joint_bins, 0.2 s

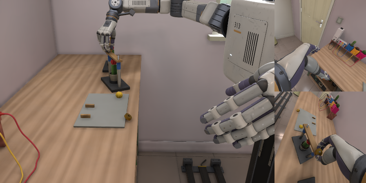R joints 117 86 -118 72 126 -75 -68, 474 -571 168, 0 0 -100, 65 76 0, 21, tips 14 28 124, 24 64 125, 6 65 125, -10 40 64, -21 39 57. L joints 12 50 40 138 65 -99 81, 431 368 325, 53 -58 -62, -73 -68 1, 96, tips 15 12 123, 21 -106 124, 4 -106 125, -13 -107 122, -28 -104 102. Torso joints 669. Base. Camera 650 683 513, -22 -88 -42, -97 25 0

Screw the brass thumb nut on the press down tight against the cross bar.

130 143 135 153 98 151 186 13 129 133 125 128 125 126 128 125 126 128 128 126 128 128 127 128 128 127 128 128 128 128 255 128 128 128 128 128 128 128 128 128 128 128 128 128 128 128 128 128 128 128
